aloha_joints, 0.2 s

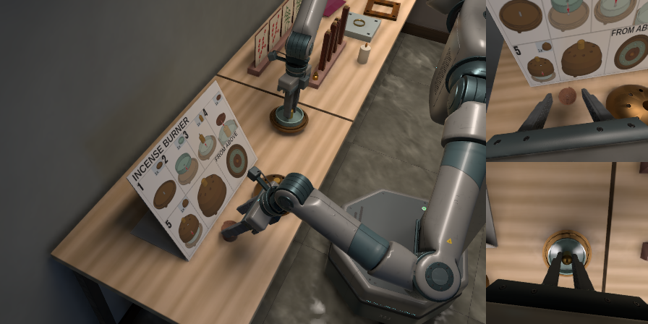R joints 110 2 -129 100 -72 50 103, 542 38 857, 0 0 -100, -32 -95 0, 25. L joints 1 63 8 111 -116 72 6, 574 540 876, 56 -10 -83, -18 -98 0, 75. Torso joints 679. Camera 370 1192 1867, 19 -65 -74, -95 -30 3
[0.020, 1.106, 0.132, 1.935, -2.029, 1.264, 0.102, 0.58, 1.925, 0.028, -2.259, 1.737, -1.254, 0.876, 1.796, 0.19, 0.679]

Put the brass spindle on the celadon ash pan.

[0.022, 1.106, 0.131, 1.935, -2.029, 1.265, 0.102, 0.58, 1.972, -0.018, -2.333, 1.733, -1.174, 0.801, 2.366, 0.00, 0.679]
